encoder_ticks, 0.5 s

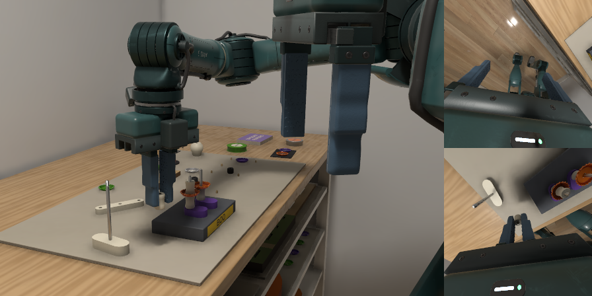R joints 77 31 -77 97 -101 97 -64, 471 -114 939, 1 0 -100, -79 -61 -1, 15. L joints 104 51 -80 123 -71 103 -105, 348 182 1085, 0 0 -100, 0 -100 0, 110. Torso joints 392. Base. Camera 471 535 1165, -13 -96 -24, -99 14 0
2928,2404,1173,3153,903,3152,1324,15,3230,2629,1140,3445,1242,3214,850,110,392,0,0,2048

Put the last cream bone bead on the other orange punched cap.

2938,2636,1235,3352,990,3198,1256,10,3230,2629,1140,3445,1241,3215,849,110,392,0,0,2048
